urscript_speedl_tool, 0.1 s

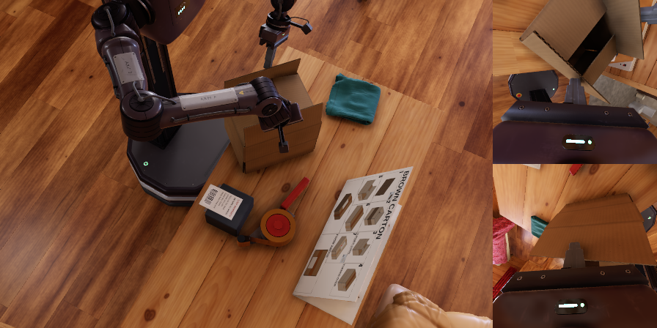R 116 1341 755, 21 91 37, -94 29 -17, 0. L 69 1341 954, -19 85 -49, -43 -52 -74, 0. Base. Camera 1624, 0 91 42, 100 0 0

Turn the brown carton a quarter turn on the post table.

speedl(in_tool([0.002, 0.010, -0.008, -0.04, -0.01, 0.11]), a=5) # right
rq_move(255) # right
speedl(in_tool([0.009, -0.011, -0.007, 0.05, 0.00, -0.04]), a=5) # left
rq_move(253) # left
set_base([0.000, 0.000, 0.00])
